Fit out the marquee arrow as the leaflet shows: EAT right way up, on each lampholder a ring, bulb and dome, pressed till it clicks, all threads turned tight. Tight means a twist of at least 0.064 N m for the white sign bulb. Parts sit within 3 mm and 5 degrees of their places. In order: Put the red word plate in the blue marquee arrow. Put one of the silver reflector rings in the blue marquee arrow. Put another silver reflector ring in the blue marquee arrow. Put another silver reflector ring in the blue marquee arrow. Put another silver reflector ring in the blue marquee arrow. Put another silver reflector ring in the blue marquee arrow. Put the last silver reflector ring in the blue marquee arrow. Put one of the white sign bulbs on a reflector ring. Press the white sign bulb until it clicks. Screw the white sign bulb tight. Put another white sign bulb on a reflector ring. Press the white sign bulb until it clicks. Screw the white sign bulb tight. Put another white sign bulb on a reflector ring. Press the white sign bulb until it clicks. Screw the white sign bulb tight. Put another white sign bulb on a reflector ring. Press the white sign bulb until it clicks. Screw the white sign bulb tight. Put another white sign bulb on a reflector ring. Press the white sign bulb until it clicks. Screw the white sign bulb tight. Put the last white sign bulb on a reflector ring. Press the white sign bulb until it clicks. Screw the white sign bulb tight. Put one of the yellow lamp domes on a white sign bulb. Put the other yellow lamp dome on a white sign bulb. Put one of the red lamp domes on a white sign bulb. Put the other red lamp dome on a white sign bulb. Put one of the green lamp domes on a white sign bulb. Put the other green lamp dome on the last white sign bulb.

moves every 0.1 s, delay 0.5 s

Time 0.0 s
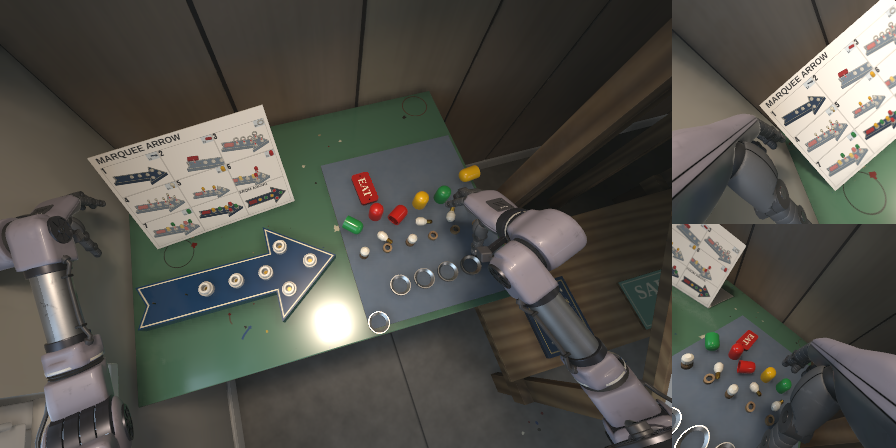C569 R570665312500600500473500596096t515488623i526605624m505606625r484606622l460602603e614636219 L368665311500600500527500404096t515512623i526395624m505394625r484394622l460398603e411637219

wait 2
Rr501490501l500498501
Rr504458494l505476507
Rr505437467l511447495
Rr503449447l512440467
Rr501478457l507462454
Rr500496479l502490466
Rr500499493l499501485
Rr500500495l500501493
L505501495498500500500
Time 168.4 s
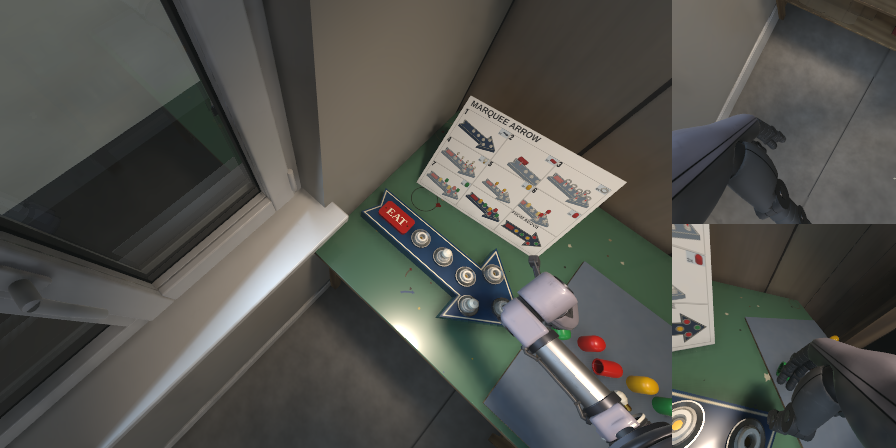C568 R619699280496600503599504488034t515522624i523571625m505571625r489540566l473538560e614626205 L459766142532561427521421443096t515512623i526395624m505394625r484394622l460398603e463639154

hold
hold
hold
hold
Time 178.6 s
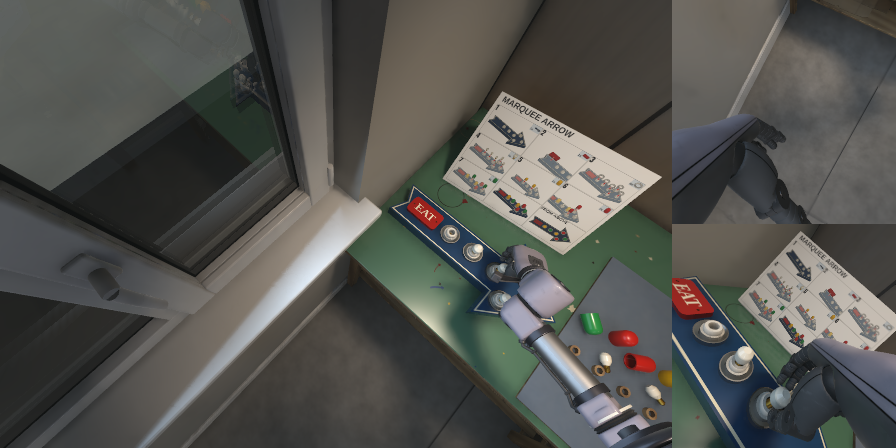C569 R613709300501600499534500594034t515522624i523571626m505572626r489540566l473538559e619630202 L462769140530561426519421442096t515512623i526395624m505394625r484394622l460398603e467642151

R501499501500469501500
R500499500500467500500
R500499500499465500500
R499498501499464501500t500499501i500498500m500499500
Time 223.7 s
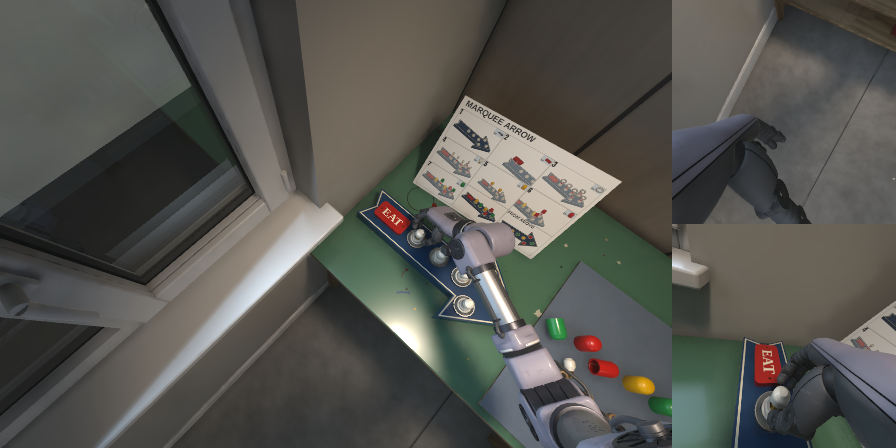C569 R561709324476597494472499596035t515522624i523572625m505572625r489540566l473538559e593648225 L464768139531561427520421443096t515512623i526395624m505394625r484394622l460398603e470641150

R502500501500455499500
R501499501500452500500
R500500500499451501500
R501500500499450501500
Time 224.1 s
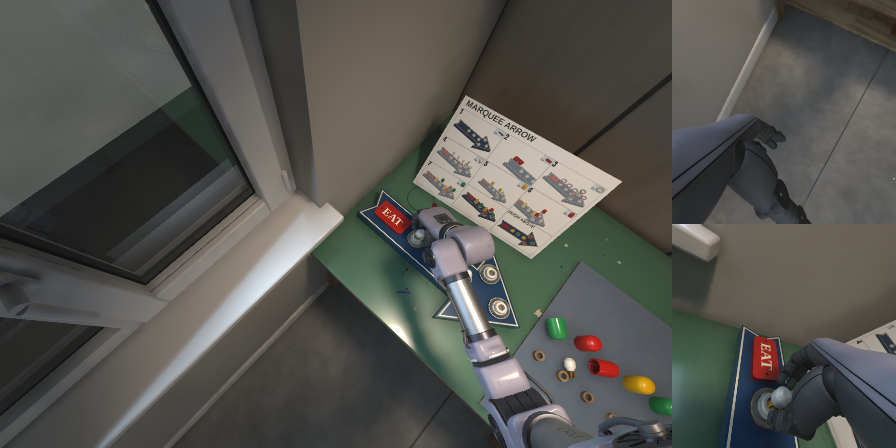C569 R560709324498600500469499595035t515522624i523572625m505572625r489540566l473538559e580651221 L464768139531561427520421443096t515512623i526395624m505394625r484394622l460398603e470641150

R501499501499451501500
R501499501499451501500
R500499500499451501500
R500499500499450501500t500501500
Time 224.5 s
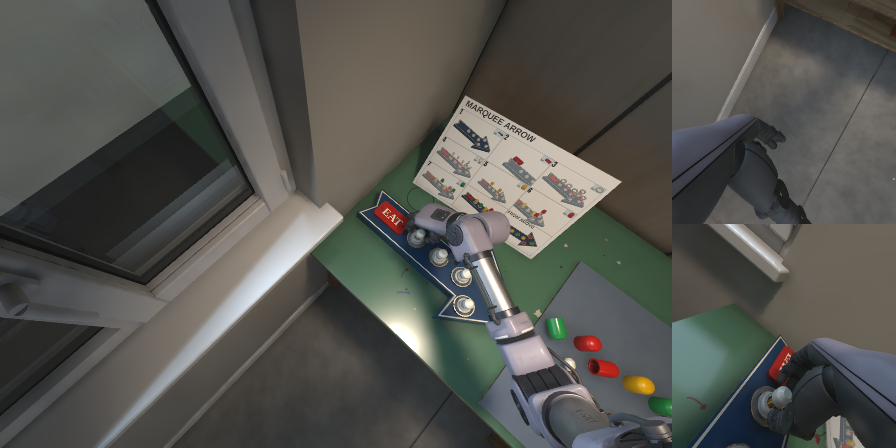C569 R561709323501600500418501557035t515522624i523572625m505572625r489540566l473538559e590648231 L464768139531561427520421443096t515512623i526395624m505394625r484394622l460398603e470641150

R500499501499450500500t500504500i500496500m500496500
R499499501499451500500t500508500i499493500m500493500
R499499500499450500500t500510500i499490500m500490500
R499499500499452500500t501503500i500498500m500499500
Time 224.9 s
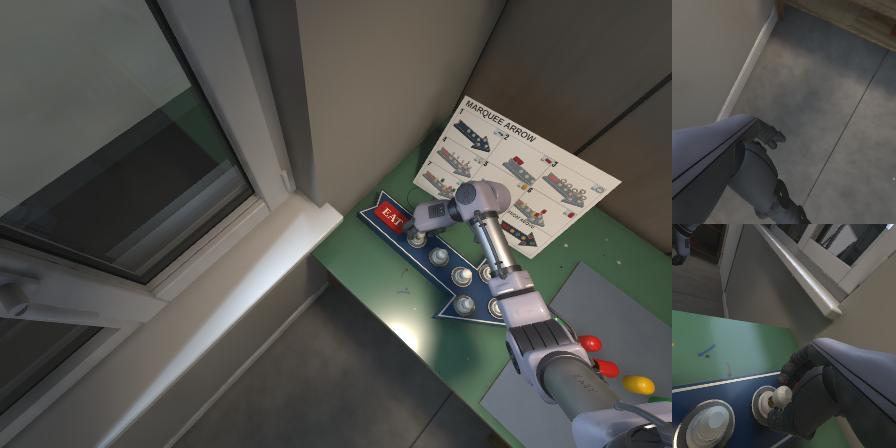C569 R562709324501600500401501490035t515522624i523572625m505572625r489540566l473538559e589644249 L464768139531561427520421443096t515512623i526395624m505394625r484394622l460398603e470641150

R499499500499479500500t501508498i500497499m500497499r500500498l500500498
R499499499499520499500t501514495i500495498m500495497r500500497
R501500498499544499500t501517495i499493498m500493498l500500497
R500500498499551501500t502517495i499492498m500494498r500500497
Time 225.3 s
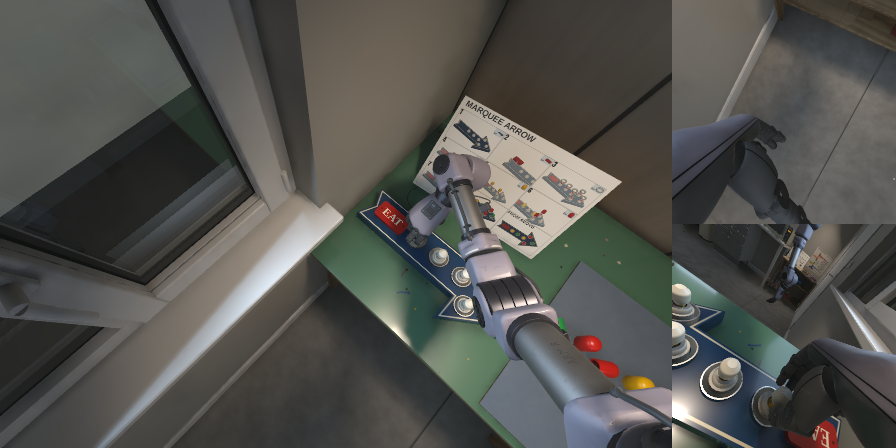C569 R562709324500600501432501427025t515527624i522567625m505567625r489540566l473538559e575639266 L464768139531561427520421443096t515512623i526395624m505394625r484394622l460398603e470641150

R500500498500550501500t503516495r500500497l500500498
R500500498500550501500i499492498m500494498l500500498
R499500498500551501500t504516495r500500497l500500498
R499500498501552501500l500501498
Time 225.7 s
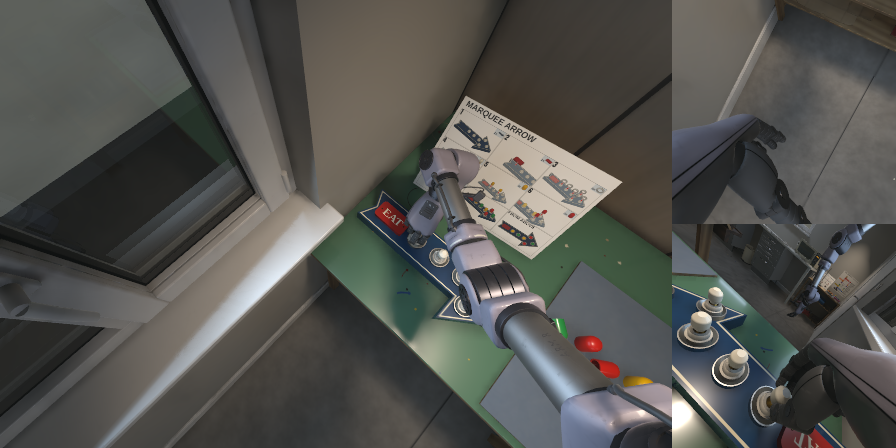C569 R562709324501600501437501422018t514530624i522564625m505563624r489540564l473538558e569637271 L464768139531561427520421443096t515512623i526395624m505394625r484394622l460398603e470641150

R499500498501551501500
R499500498501551501500r500501498l500501498
R499500498501551501500
R498500498501552501500
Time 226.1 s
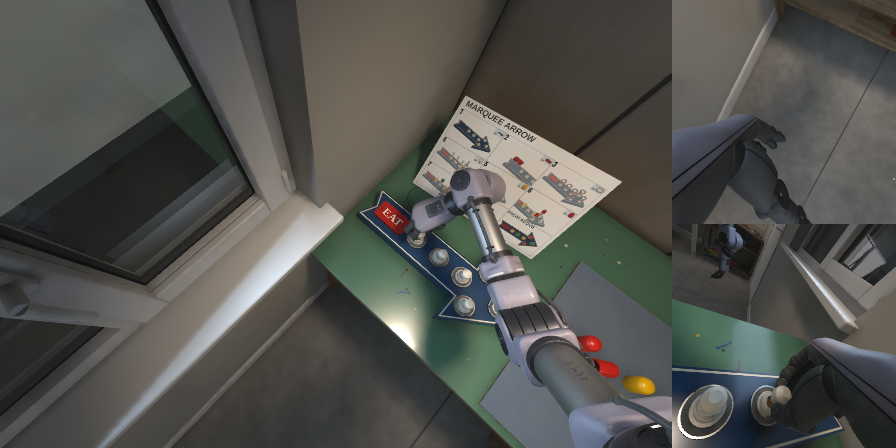C569 R562709324501600500401501485017t514531624i522564625m505563624r489540561l473538555e585643256 L464768139531561427520421443096t515512623i526395624m505394625r484394622l460398603e470641150

R498500499501551501500r500501499l500501499
R498500499501551500500
R498500499500550499500
R498500500500550499500i499491497r500501499
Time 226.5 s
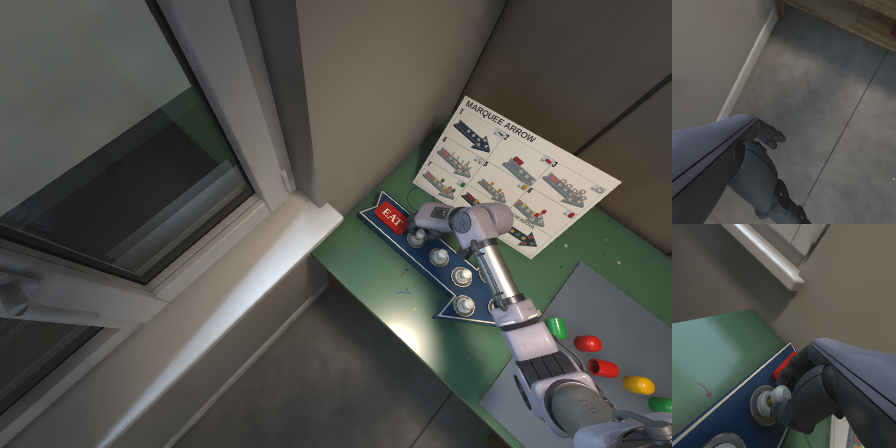C569 R561709324501600499418501557017t515531624i522564625m505563625r488541558l473539553e592647236 L464768139531561427520421443096t515512623i526395624m505394625r484394622l460398603e470641150

R498500500500551499500
R499500500500550499500
R499500501500551499500
R499500501500551499500
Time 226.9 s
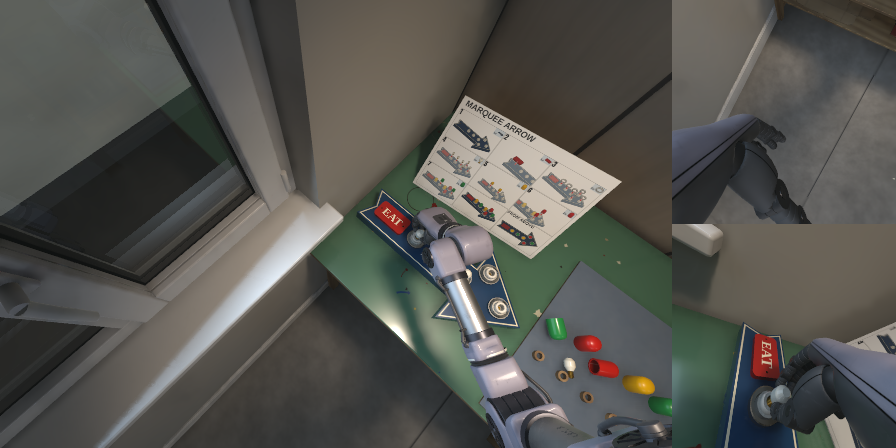C569 R561709324499600500479500598017t515531624i522564625m505563625r488542557l472540551e579651222 L464768139531561427520421443096t515512623i526395624m505394625r484394622l460398603e470641150

R499500501500550499500
R500500501500552499500t502513496
R500500501499552500500t501506499i500496499m500497499
R500500501499550500500t500501500i500501500m500501500
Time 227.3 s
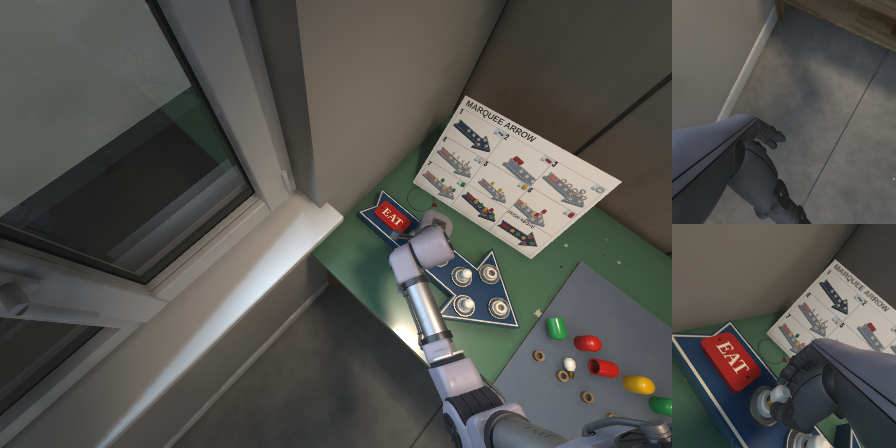C569 R561709324499600500552501585017t516531624i522564625m505563625r488543556l472540551e562652221 L464768139531561427520421443096t515512623i526395624m505394625r484394622l460398603e470641150

R500499500499536499500t500499500
R500499500499516499500i500501500m500501500
Ri500501500m500501500
Rt501499500i500502500m500502500
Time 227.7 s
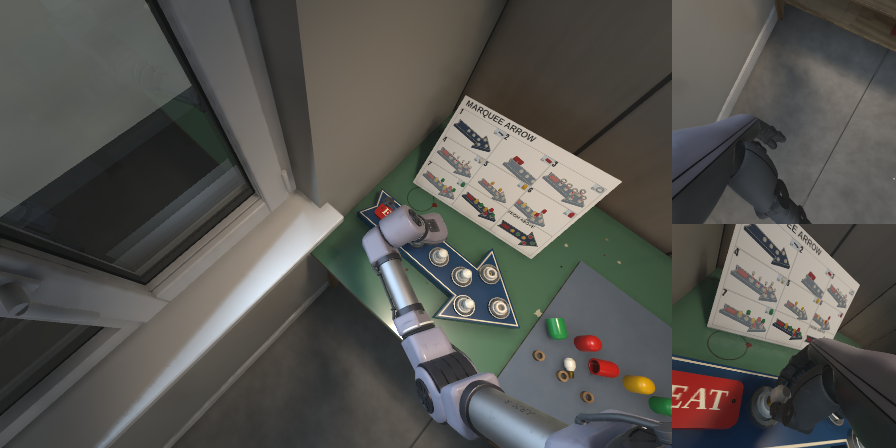C569 R561710324500600501596500526017t516531624i522564625m505563624r488543556l472540551e551650235 L464768139531561427520421443096t515512623i526395624m505394625r484394622l460398603e470641150

Rt500495500i501506500m500506500r500499502l500499501
Rt500493500r500499505l500499504
Ri500503500m500504500r500497506l501498505
R500500500500499500500t500498500r500498506l500498505
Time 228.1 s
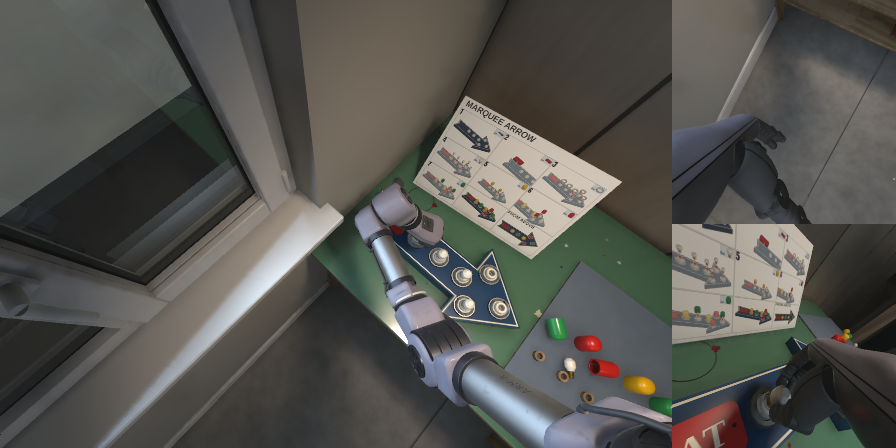C569 R561709324500600501599500485021t515529624i522566625m505564625r488543556l472540551e548647248 L464768139531561427520421443096t515512623i526395624m505394625r484394622l460398603e470641150

R500501500500485500500r500499505l500499504
R500501500500465501500l500500503
R500501499500453500500m500501500r500500502
R500500499500450500500
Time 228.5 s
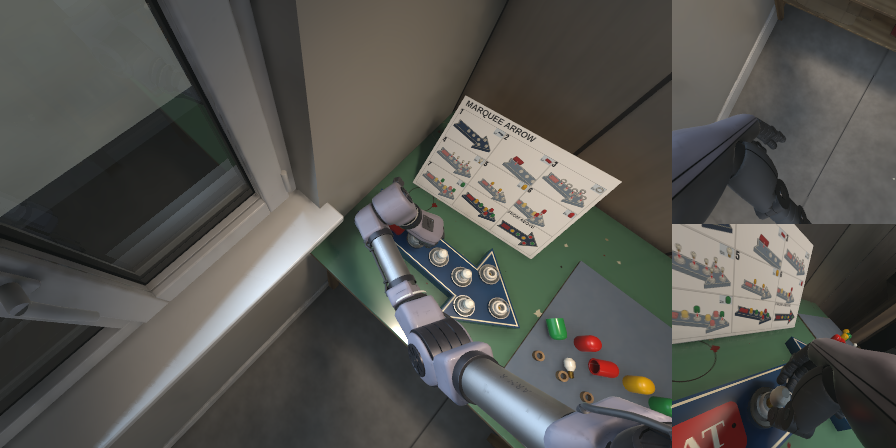C569 R561709324500600500599500485032t515523624i523571625m505570625r488542559l473539554e548646249 L464768139531561427520421443096t515512623i526395624m505394625r484394622l460398603e470641150

R499500500500449500500r500500501
R500500500501449500500
R500500500501449500500
R500499499501450501500
